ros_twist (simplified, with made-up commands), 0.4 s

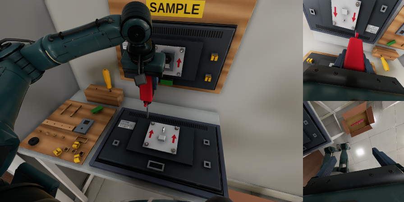R 305 -325 317, 0 -1 -100, 0 -100 1, 110. L 458 206 260, 33 6 -94, -17 99 0, 42. Base. Head 24 41. Camera 106 35 530, 69 31 -66, 41 -91 0

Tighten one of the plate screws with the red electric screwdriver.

right_twist: {linear: {x: 0.000, y: 0.000, z: 0.000}, angular: {x: 0.00, y: 0.00, z: 0.00}}
right_gripper: {position: 0.110}
left_twist: {linear: {x: 0.020, y: -0.037, z: -0.046}, angular: {x: 0.00, y: 0.00, z: 0.00}}
left_gripper: {position: 0.031}
cmd_vel: {linear: {x: 0.000, y: 0.000}, angular: {z: 0.000}}
head: {pan: 0.00, tilt: 0.00}
